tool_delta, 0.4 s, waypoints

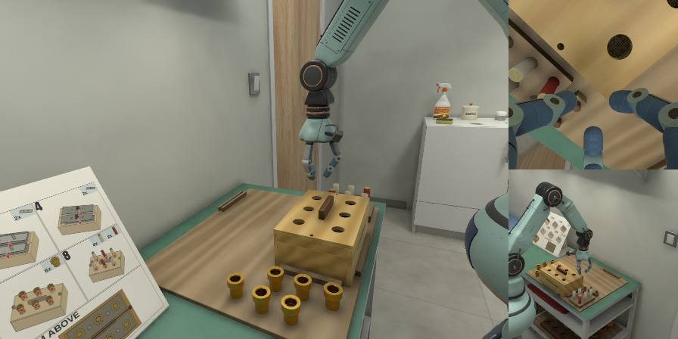R 159 244 724, 0 100 -1, -98 0 20, 32, tips 0 -25 146, 21 12 147, -21 12 146. Base. Camera 399, -2 30 95, 100 5 0

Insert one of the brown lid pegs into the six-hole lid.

R437506556500499484499t500500500i500500500m500500500 B500500500
